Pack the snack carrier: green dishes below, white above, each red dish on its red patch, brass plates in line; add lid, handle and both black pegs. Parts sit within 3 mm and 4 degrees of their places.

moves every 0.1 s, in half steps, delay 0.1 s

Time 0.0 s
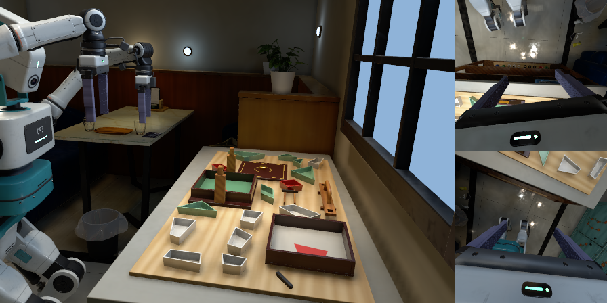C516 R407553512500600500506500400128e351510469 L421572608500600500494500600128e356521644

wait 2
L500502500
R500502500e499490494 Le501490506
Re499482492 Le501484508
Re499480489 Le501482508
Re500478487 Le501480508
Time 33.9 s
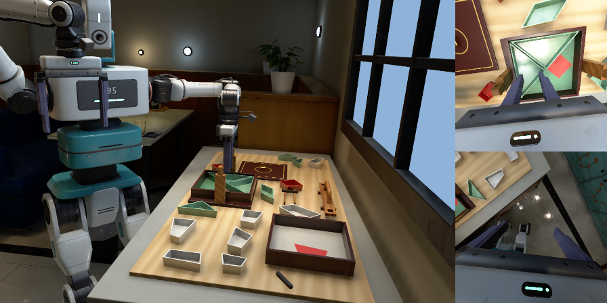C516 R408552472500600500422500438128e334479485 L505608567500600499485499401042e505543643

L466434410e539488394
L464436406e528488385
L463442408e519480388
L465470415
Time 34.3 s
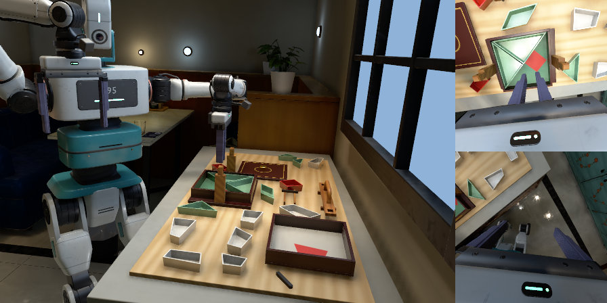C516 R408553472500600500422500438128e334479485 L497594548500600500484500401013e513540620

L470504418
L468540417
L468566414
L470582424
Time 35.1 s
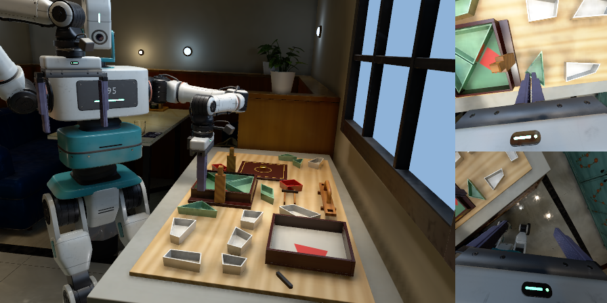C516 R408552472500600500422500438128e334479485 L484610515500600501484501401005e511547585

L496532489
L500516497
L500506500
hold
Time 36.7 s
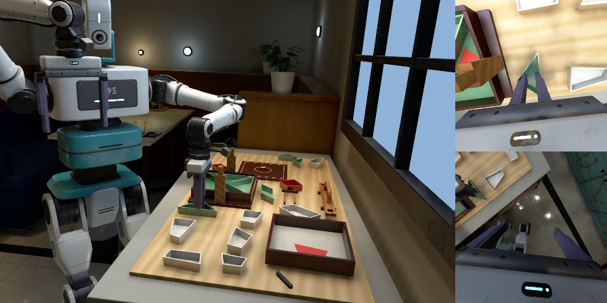C516 R408552472500600500422500438128e334479485 L483625512500600499483499401023e509554583

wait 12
L500498500
L500486500
L500470500500502500500
L500458503501508498500
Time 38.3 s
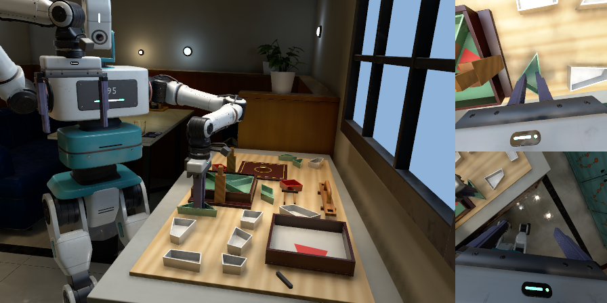C516 R408552472500600500422500438128e334479485 L483624512500600499483499402025e509554583

L501452506500516500500
L501448508500534500500
L500446513500552500500
L499440517502566501500
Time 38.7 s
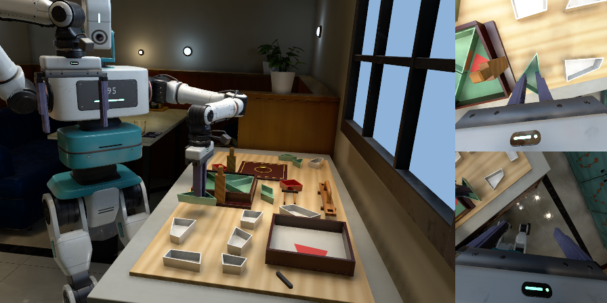C516 R408552472500600500422500438128e334479485 L483614513500600499469499405025e510549584

L500434520502574501500e506460512
L501434521501576498500e506462515
L501440521501578498500
L501458521502578501500
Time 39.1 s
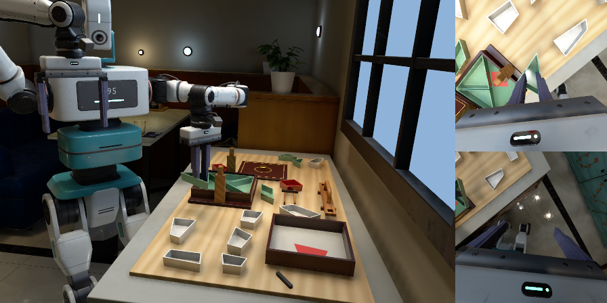C516 R408552472500600500422500438128e334480485 L483600518501600500424500435025e511542587

L501478521502576501500
L501494521500576500500
L501500521500578500500
L501508521500578500500
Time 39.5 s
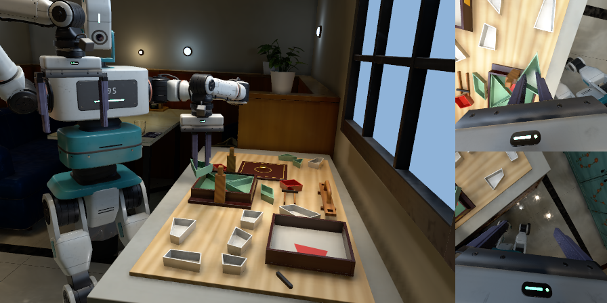C516 R408552472500600500422500438128e334480485 L484594522500600500401500488025e512540591

L500514520500578500500
L500516520502578501500
L501514521503576500500
L501516521500576500500e503502522
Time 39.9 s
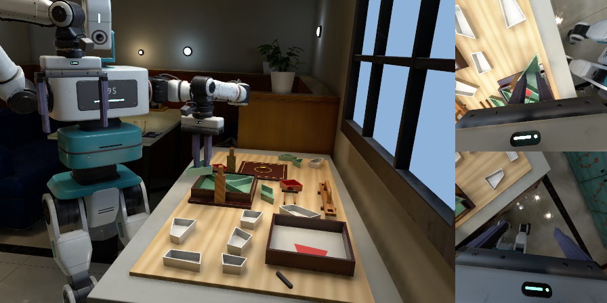C516 R408552472500600500422500438128e334480485 L484597527500600500411500546025e513542595

L501516521500578500500
L501514521500578500500
L501514521500576500500
L501516521500576500500
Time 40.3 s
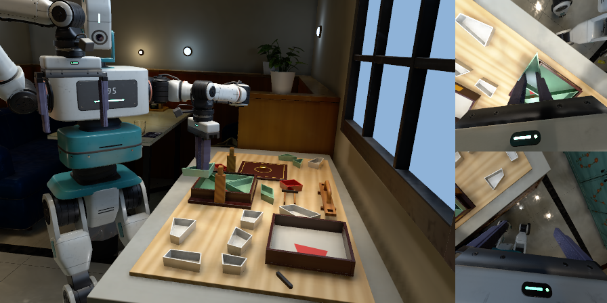C516 R408552472500600500422500438128e334480485 L484600532500600500452500588025e514543600

L501516521502578501500
L501516521503578500500
L501516521501578498500
L501516521500578500500
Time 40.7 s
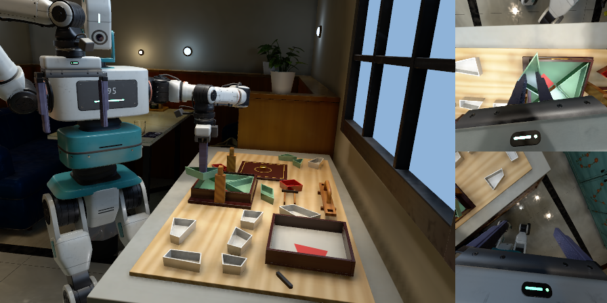C516 R408552472500600500422500438128e334480485 L484604536500600500509500600025e514545605

L501514521500576500500e500498526
L500514520500572500500
L499514517502566501500
L502516514502552501500
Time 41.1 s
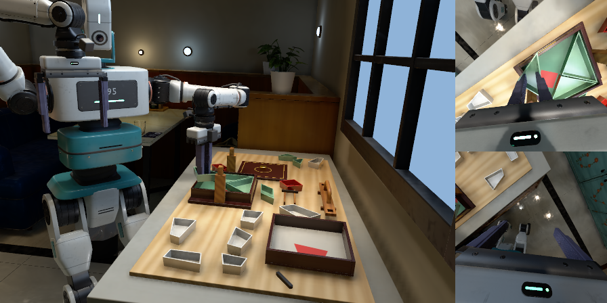C516 R408552472500600500422500438128e334480485 L484607541500600500562500579025e514546610

L501518511500538500500
L499520507500524500500
L500520503501512498500
L500512500
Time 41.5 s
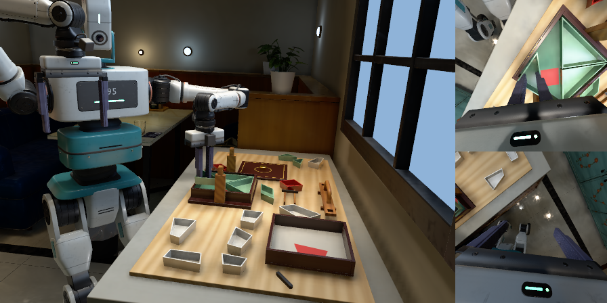C516 R408552472500600500422500438128e334480485 L485611543500600500583500556025e513547613

hold
L500500500
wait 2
L500500500
L499504502499500502500
L499510502
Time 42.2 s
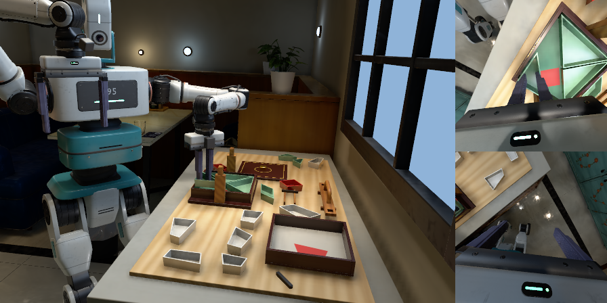C516 R408552472500600500422500438128e334480485 L485613543500600501584499555025e513548612

L499512502
L500512500
L498510499
L498512499
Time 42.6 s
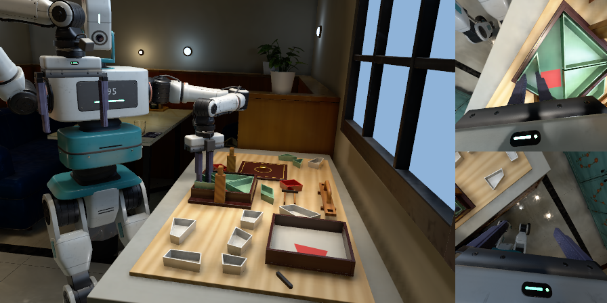C516 R408552472500600500422500438128e334480485 L485615544500600500584500555025e513549613

L500512500
L500512500
L500514500
L500518500
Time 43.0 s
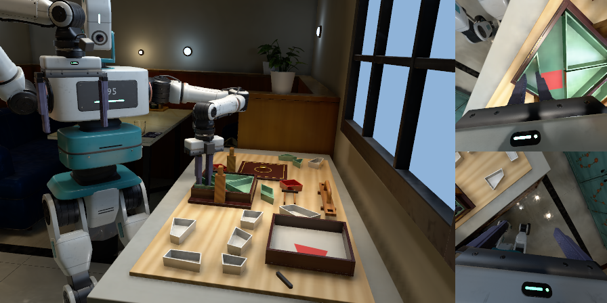C516 R408552472500600500422500438128e334480485 L484618544500600500584500555025e513550613

L500516500
L500512500500500500490
L500508500500500500490
L500504500500500500490
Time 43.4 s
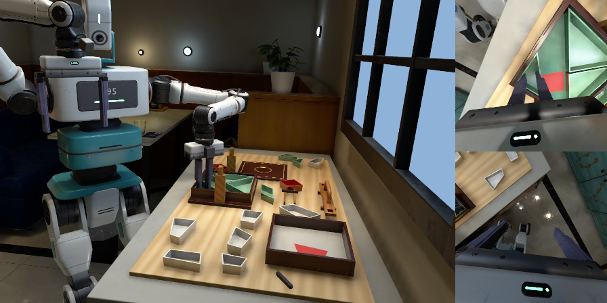C516 R408552472500600500422500438128e334480485 L484622544500600500584500555025e513551613

L500502500
L500500503500500500493
L500500500
hold
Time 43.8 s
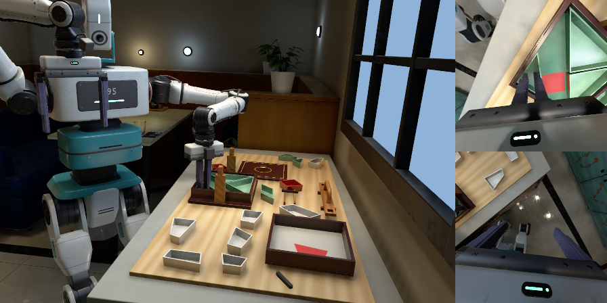C516 R408552472500600500422500438128e334480485 L484622544500600500584500555015e513551613

hold
hold
hold
L500484500
L502468501
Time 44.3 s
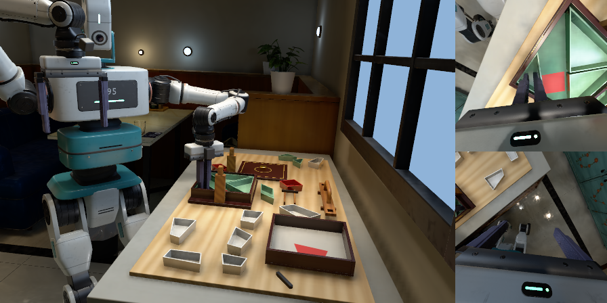C516 R408552472500600500422500438128e334480485 L484622544500600500584500555012e513552613

L502454504500498500500
L508450509500492500500
L526456525500478500500
L544464544501462498503e493472558
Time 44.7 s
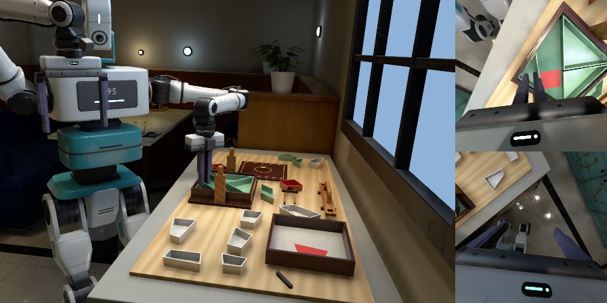C516 R408552472500600500422500438128e334480485 L485613544500600500582500557012e513548615

L565468563501444498500
L578468579501432498500
L585468586501426498500
L586470585500426497500
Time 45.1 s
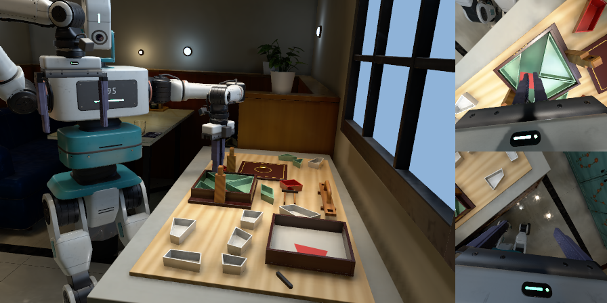C516 R408552472500600500422500438128e334480485 L499606558501600500554500584012e510543632

L586478585500426497500
L588488586501424498500
L589502587501424498500
L588514586501424496500
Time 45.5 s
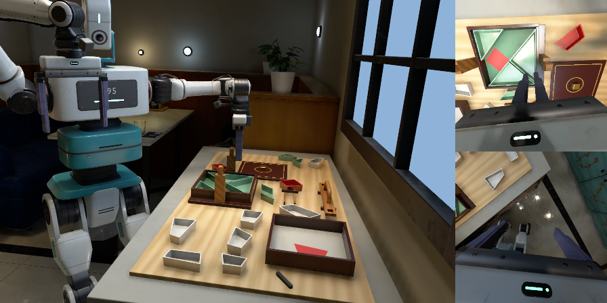C516 R408552472500600500422500438128e334480485 L518601577502600500498500600015e501541649

L587518587499424494500
L589520587499424494500
L589520587500424497500
L588520586498424496500
